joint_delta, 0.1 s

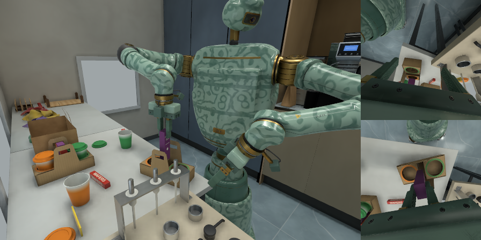R joints 110 30 -109 113 122 -89 100, 416 -106 186, -1 -1 -100, -11 99 -1, 23. L joints 84 53 -97 111 112 -59 -24, 430 135 119, 0 -53 -85, 100 -1 1, 110. Torso joints 338. Base. Camera 904 313 456, -77 -55 -32, -58 81 1

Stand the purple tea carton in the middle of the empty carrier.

R495498499500493503502498 B500500500
